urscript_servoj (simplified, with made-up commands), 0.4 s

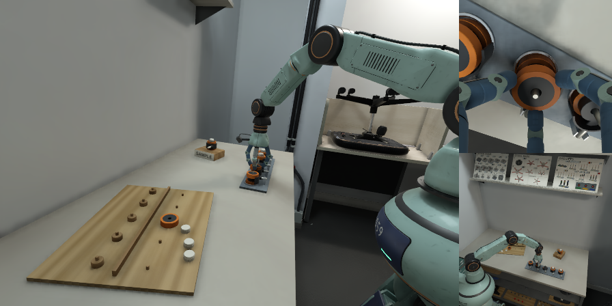R joints 42 60 69 5 48 46, 450 -424 62, -1 1 -100, -3 -100 -1, 44, tips 0 -29 146, 26 15 146, -26 15 146. Torso joints 307. Base. Camera 341 527 391, 23 -93 -29, -96 -26 9
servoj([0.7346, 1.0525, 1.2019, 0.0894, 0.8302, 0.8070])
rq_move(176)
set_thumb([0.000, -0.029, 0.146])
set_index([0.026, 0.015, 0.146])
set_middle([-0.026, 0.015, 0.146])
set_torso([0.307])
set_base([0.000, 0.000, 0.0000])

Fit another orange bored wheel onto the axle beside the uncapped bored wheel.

servoj([0.7350, 1.0505, 1.2033, 0.0909, 0.8305, 0.8055])
rq_move(167)
set_thumb([0.000, -0.033, 0.146])
set_index([0.029, 0.017, 0.146])
set_middle([-0.030, 0.017, 0.146])
